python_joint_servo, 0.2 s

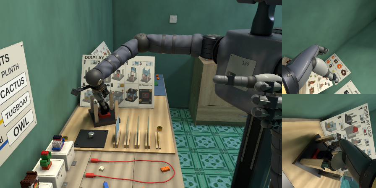R joints 90 40 -113 69 75 -104 112, 540 -412 92, -38 0 -93, -1 -100 0, 35, tips 15 22 124, 23 72 125, 7 72 125, -10 41 60, -22 40 55. L joints 25 19 16 140 0 -65 95, 516 364 481, 95 -28 14, -25 -95 -21, 96, tips 15 12 123, 21 -106 124, 4 -106 125, -13 -107 122, -28 -104 102. Torso joints 693. Base. Camera 792 610 608, -37 -84 -40, -92 40 3
right.servo_j([1.576, 0.702, -1.970, 1.210, 1.307, -1.820, 1.954])
right.gripper.move(0.035)
right.move_thumb(0.015, 0.022, 0.124)
right.move_index(0.023, 0.072, 0.125)
right.move_middle(0.007, 0.072, 0.125)
right.move_ring(-0.010, 0.041, 0.060)
right.move_little(-0.022, 0.040, 0.055)
left.servo_j([0.433, 0.338, 0.280, 2.438, -0.007, -1.135, 1.664])
left.gripper.move(0.096)
left.move_thumb(0.015, 0.012, 0.123)
left.move_index(0.021, -0.106, 0.124)
left.move_middle(0.004, -0.106, 0.125)
left.move_ring(-0.013, -0.107, 0.122)
left.move_little(-0.028, -0.104, 0.102)
torso.move(0.693)
base.move(0.000, 0.000, 0.000)

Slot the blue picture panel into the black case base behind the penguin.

right.gripper.move(0.036)
right.move_middle(0.007, 0.073, 0.125)
right.move_ring(-0.010, 0.040, 0.065)
right.move_little(-0.022, 0.039, 0.058)
